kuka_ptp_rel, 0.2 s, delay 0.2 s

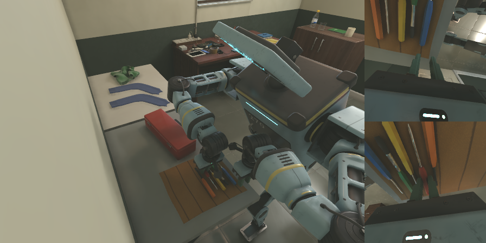R joints 124 8 -100 102 92 -92 5, 414 -10 23, 0 -22 -98, 100 -1 0, 15. L joints 122 38 -92 140 89 -88 12, 319 125 50, 0 -1 -100, -100 1 0, 25. Torso joints 354. Base. Camera 730 409 719, -35 -69 -64, -89 46 -1

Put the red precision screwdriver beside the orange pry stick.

R: PTP_REL {A1 -0.02, A2 0.01, A3 -0.04, A4 0.01, A5 -0.05, A6 0.01, A7 -0.03}
R: GRIP(29.7)
